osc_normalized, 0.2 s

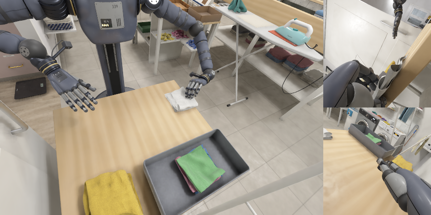R 440 -217 904, 12 24 -96, 91 37 21, 29, tips 56 104 74, 26 144 97, 4 151 105, -17 145 97, -40 123 85. L 522 286 811, 53 -65 -55, 0 64 -77, 21, tips 15 -28 124, 21 -64 125, 4 -64 125, -13 -64 122, -28 -66 109. Base. Camera 927 -160 1389, -52 36 -77, 44 89 12

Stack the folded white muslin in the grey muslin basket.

[0.000, 0.000, 0.000, 0.000, 0.000, 0.000, 0.40, 0.000, 0.000, 0.000, 0.000, 0.000, 0.000, 0.000, 0.000, 0.000, 0.000, 0.000, 0.000, 0.000, 0.000, 0.000, -0.001, 0.017, 0.011, 0.000, 0.000, 0.000, 0.73, 0.000, -0.014, 0.000, 0.000, 0.019, 0.000, 0.000, 0.019, 0.000, 0.000, 0.024, 0.000, -0.001, 0.019, 0.000, 0.000, 0.000, 0.000]
